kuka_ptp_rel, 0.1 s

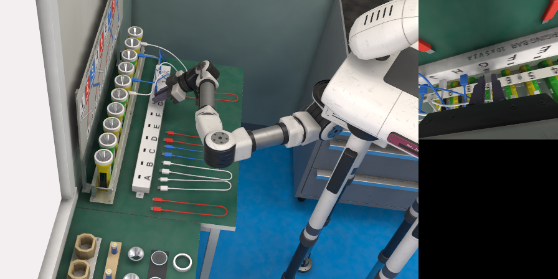R joints -61 89 96 119 141 82 -89, 808 84 844, 66 32 -68, -43 90 1, 15. Torso joints 561. Base. Camera 24 1297 2285, 28 -60 -75, -84 -53 12

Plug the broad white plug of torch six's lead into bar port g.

PTP_REL {A1 0.04, A2 -0.27, A3 0.37, A4 -0.21, A5 0.38, A6 -0.22, A7 -0.05}
GRIP(0.4)
